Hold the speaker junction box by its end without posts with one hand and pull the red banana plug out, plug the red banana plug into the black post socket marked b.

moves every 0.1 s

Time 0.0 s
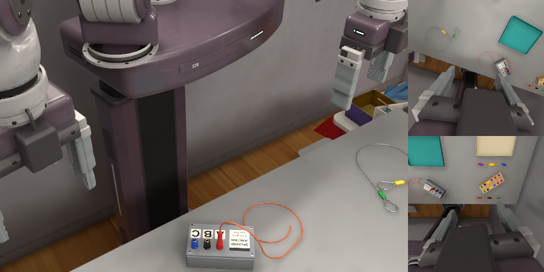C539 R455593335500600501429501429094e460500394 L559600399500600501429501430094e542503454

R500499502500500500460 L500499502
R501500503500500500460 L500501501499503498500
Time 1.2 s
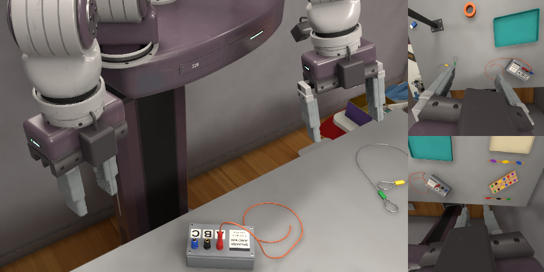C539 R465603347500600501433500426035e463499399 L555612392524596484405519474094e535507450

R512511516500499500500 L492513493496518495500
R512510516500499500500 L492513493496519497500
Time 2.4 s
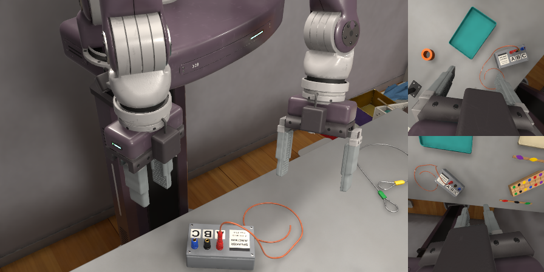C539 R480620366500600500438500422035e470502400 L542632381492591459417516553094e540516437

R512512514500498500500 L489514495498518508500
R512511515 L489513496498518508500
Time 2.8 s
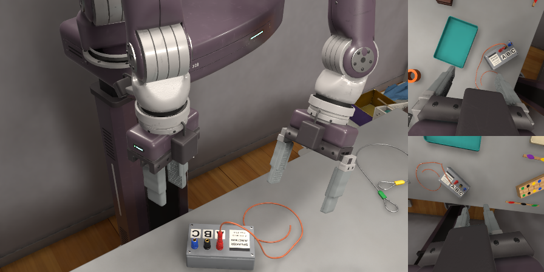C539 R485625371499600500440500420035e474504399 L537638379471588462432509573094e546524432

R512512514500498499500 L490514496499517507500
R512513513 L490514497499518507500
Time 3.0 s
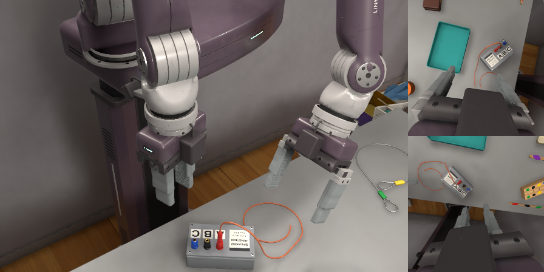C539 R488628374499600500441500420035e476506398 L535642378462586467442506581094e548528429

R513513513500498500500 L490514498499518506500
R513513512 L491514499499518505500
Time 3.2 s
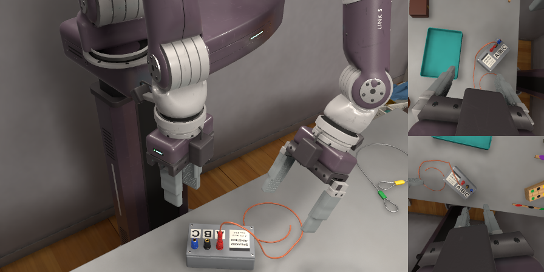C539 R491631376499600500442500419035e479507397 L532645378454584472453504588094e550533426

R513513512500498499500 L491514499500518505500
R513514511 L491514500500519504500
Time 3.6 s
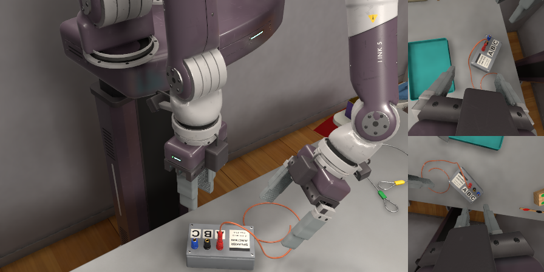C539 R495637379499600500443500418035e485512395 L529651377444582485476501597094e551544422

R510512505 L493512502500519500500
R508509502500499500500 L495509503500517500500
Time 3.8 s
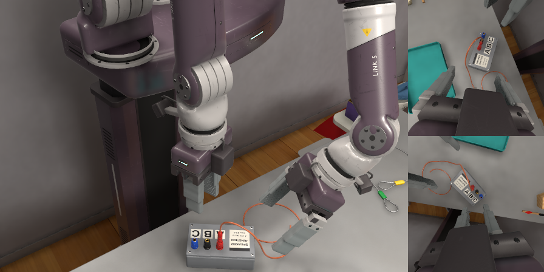C539 R498640380500600500444500417035e488514394 L527654378442582496494501600094e550549420

R505507501500499500500 L496506503501514500500
R503503500 L498503503501510500500
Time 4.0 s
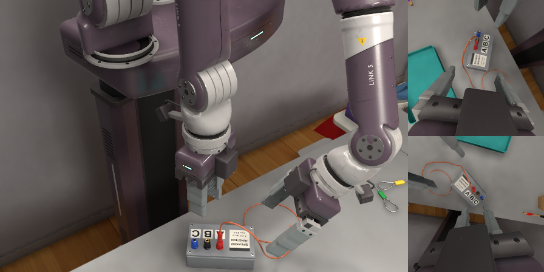C539 R499642380500600500445500417035e490516393 L527655378442582502504500600094e549553419

R501501501 L499501502
hold
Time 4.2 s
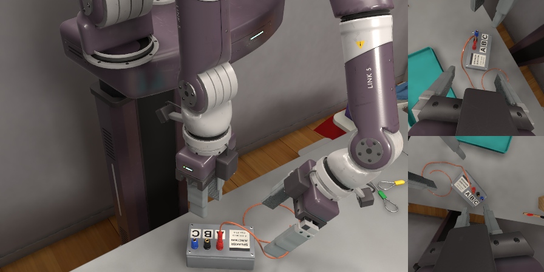C539 R499642380500600500445500417035e490516392 L527656378442582504506500600094e549554419

R500499502
hold
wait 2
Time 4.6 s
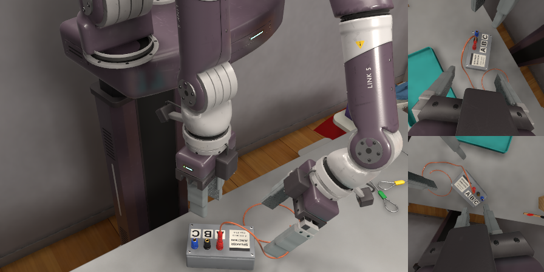C539 R499642380500600500445500417035e490516392 L527656378442582503506500600094e549554419

R500498502 L500498502
hold
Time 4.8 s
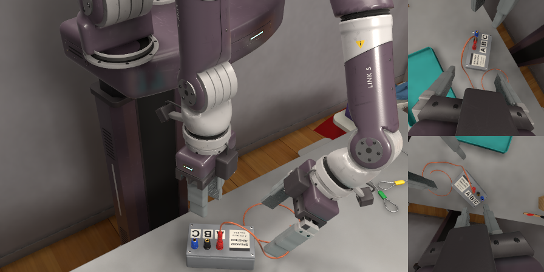C539 R499642380500600500445500417035e490516393 L527655378442582503506500600094e549554419

hold
R500499502
hold
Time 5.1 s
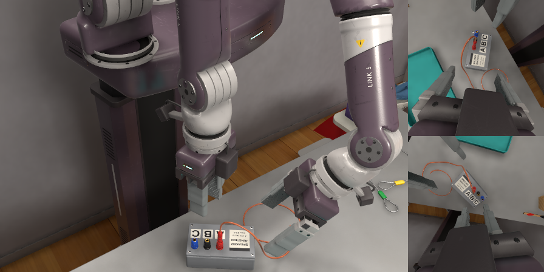C539 R499642380500600500445500417035e490516393 L527655378442582503506500600094e549554419

R501501501 L498501502
R503508500 L490509503500500502500
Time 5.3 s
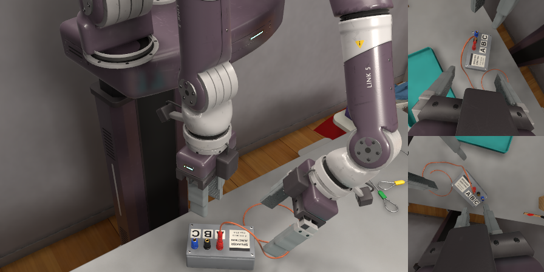C539 R500642380500600500445500417035e490516393 L526656379442581503505500600094e549554419

R505516498500499500500 L482517504500500505500
R507522496 L476523504500500507500
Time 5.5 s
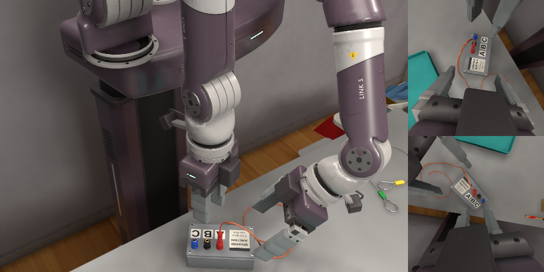C539 R501647379500600500445500416035e492519391 L521660379439579504506500600094e548558418

R509524495500500500493e509524492 L473525504500500509500e496517498
R509521496e506523497 L474523504500500509500e496516498
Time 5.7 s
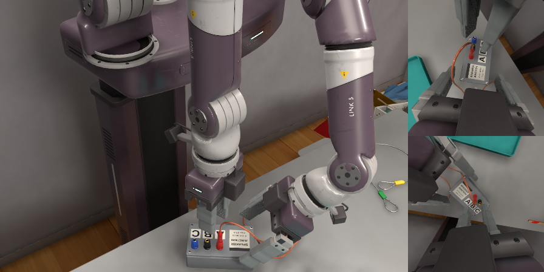C539 R503652378499600500445500416028e494525388 L516666380434575504506500600094e546564417

R507517497e504519498 L478518503500500509500e497514498
R505512499 L483513502500500509500
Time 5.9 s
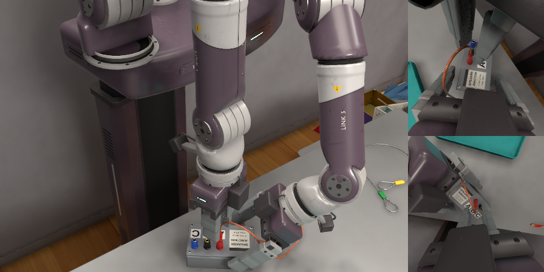C539 R504655377499600500445500416028e496529388 L512669380431572504505500600094e545569416

R503507500500499499500 L489508501500500508500
R502502500 L495503501
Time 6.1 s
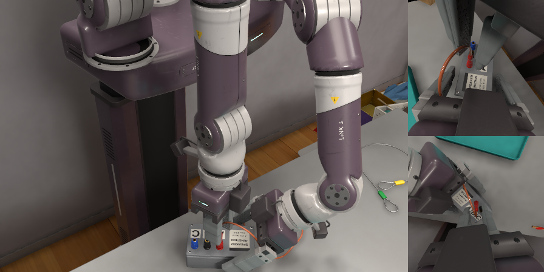C539 R505657377500600500446500416028e496531387 L509671380426567504506500600094e545574416

hold
hold
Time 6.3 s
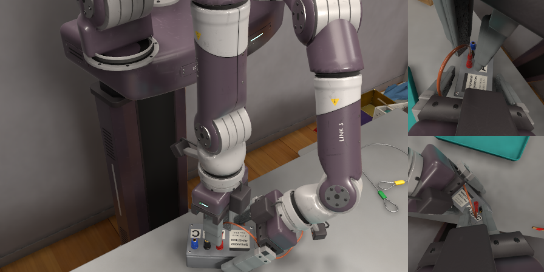C539 R505657377500600500446501416028e496531387 L509671380426567504505500600094e545575416

L500499501500500500460
L500499501500500500460
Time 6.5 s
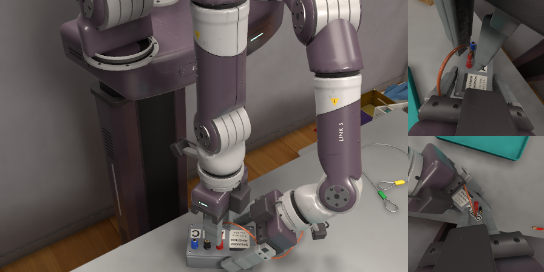C539 R505657377500600500446501416028e496531387 L509671380426567504505500600074e545575416

L500499501500500500460
R500500501 L500499501500500500490
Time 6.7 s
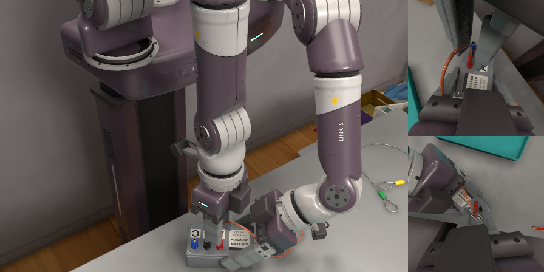C539 R505657377500600500446501416028e496531387 L509671380426567504505500600074e545575416

L500500501500500500490
L500504501500500500490
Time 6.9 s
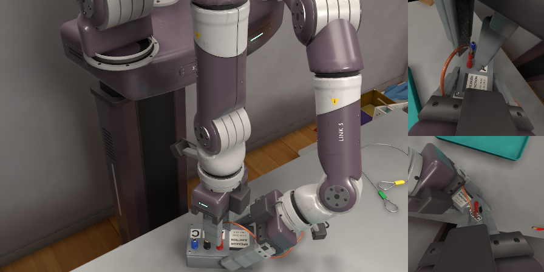C539 R505657377500600501446501416028e496531387 L509671380426567504506500600074e545575416

L500507501
hold
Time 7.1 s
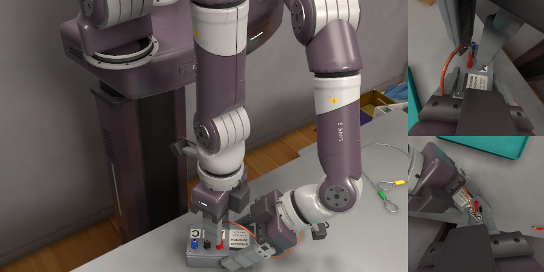C539 R505657377500600500446500416028e496531387 L509671380426567504506500600074e545575416

hold
hold
hold
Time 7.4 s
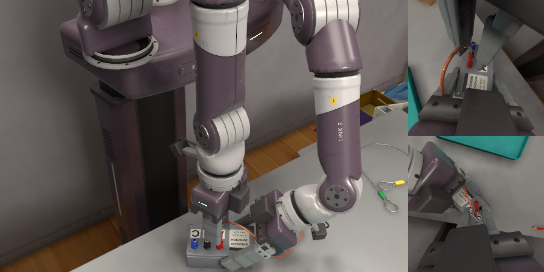C539 R505657377500600500446500416028e496531387 L509671380426567504505500600074e545575416

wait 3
R501499499
R501499498
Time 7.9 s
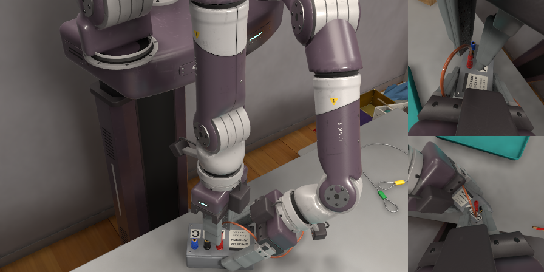C539 R505657377500600500446500416028e496531387 L509671380426567504505500600074e545575416

hold
hold
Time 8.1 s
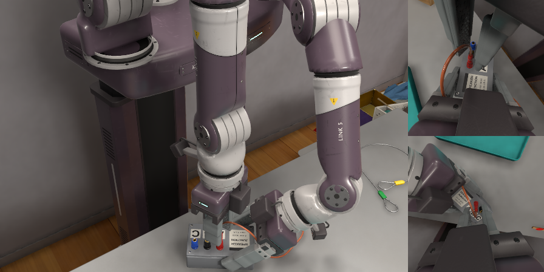C539 R505657377500600500446501416028e496531387 L509671380426567504505500600074e545575416

R501501500500500500494
R502505498
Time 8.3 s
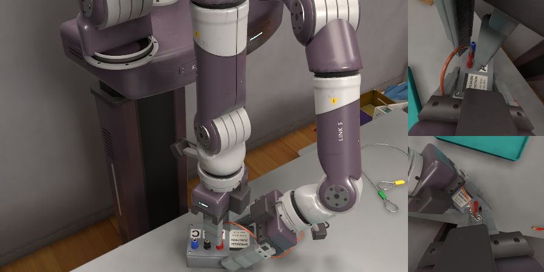C539 R505657377500600500446500416022e496531387 L509671380426567504505500600074e545575416

R503508497499500500494
R502508498
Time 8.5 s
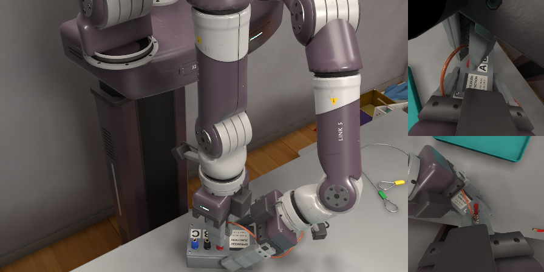C539 R505659376500600500446500416016e497533386 L509671380426567504505500600074e545575416

R502505499
R501502499
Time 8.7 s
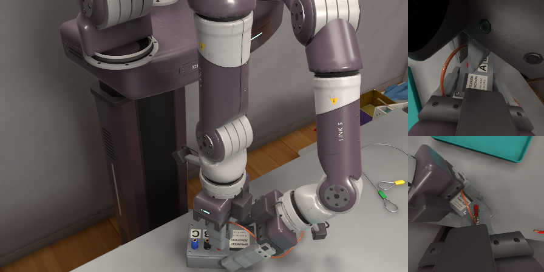C539 R506660376500600500446500416016e498534385 L509671380426567504505500600074e545575416

hold
R500500500
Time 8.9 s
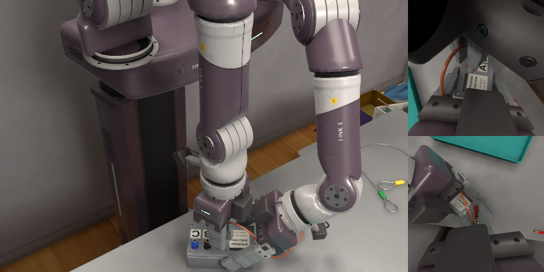C539 R506661376500600500446500416016e498534385 L509671380426567504505500600074e545575416

R501500500500500501484
hold
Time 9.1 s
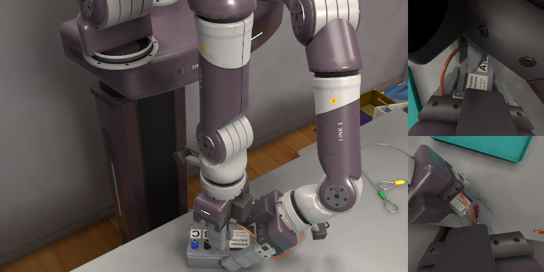C539 R506661376500600500446500416013e498535385 L509671380426567504505500600074e545575416

L499507502
R500499500500500500500
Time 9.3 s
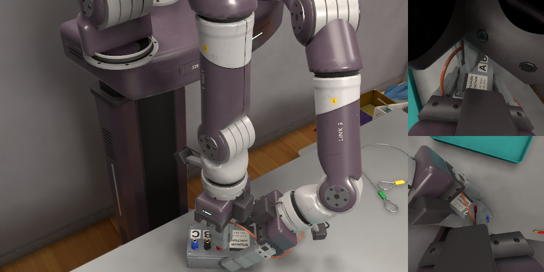C539 R506661376500600500446500416007e498535386 L509671380426567504505500600074e545575416

hold
hold
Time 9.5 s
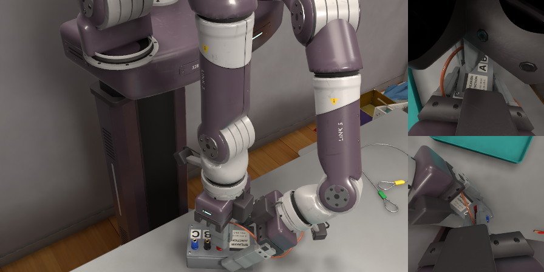C539 R506661376500600500446500416007e498535385 L509671380426567504505500600074e545575416

hold
hold
R499499501
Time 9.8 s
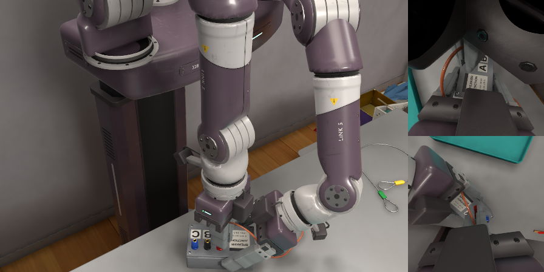C539 R506661376500600500446500416007e498535385 L509671380426567504505500600074e545575416

hold
hold
R499497501
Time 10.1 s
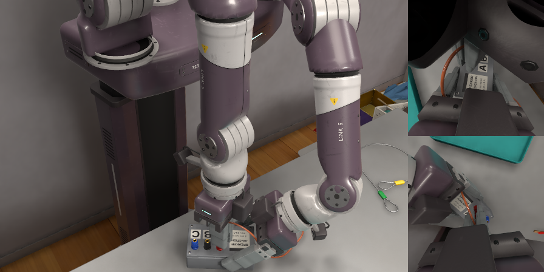C539 R506661376500600499446500416007e498535385 L509671380426567504505500600074e545575416

R499495501
R499492501
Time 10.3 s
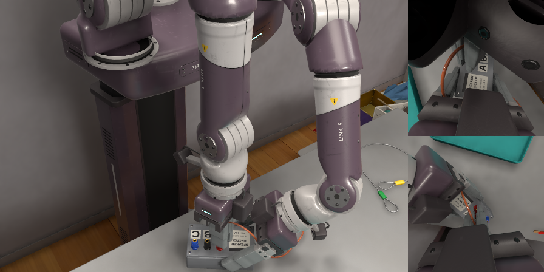C539 R506660376500600499446500416007e498534386 L509671380426567504505500600074e545575416

R499490501
R499488501
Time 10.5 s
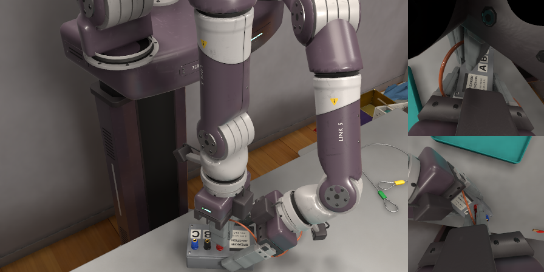C539 R506659376500600499446500416007e497533386 L509671380426567504505500600074e545575416

R499488501
R499489501
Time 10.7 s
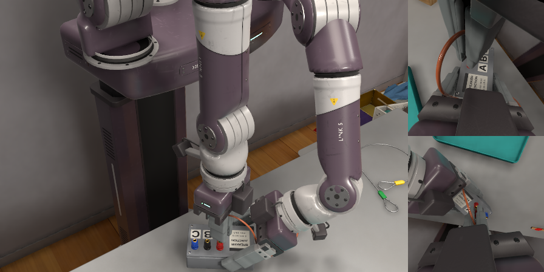C539 R505656376500600500446500416007e496530387 L509671380426567504505500600074e545575416

R499491499
R494494500
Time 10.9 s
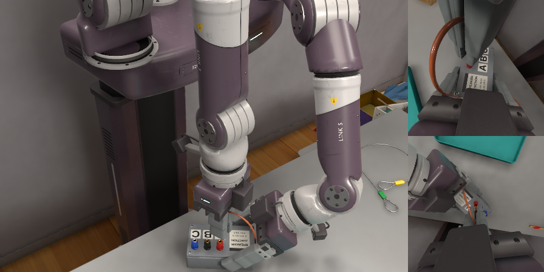C539 R505654376500600500446500416007e496529388 L509671380426567504505500600074e545575416

R490497501
R488500501
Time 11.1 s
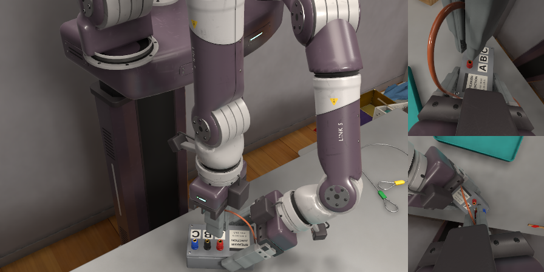C539 R503653376500600500446500416007e494528388 L509671380426567504505500600074e545575416

R489503501
R493504500
